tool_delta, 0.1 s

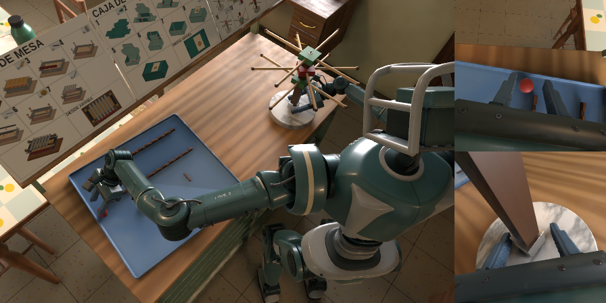R 324 1057 920, -85 52 -7, -8 0 100, 67. L -378 1017 431, -45 82 -35, -61 0 79, 46. Base. Camera 1916, 4 84 54, 100 -4 0

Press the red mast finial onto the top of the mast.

R475497511500494500500 L495503505500500500500
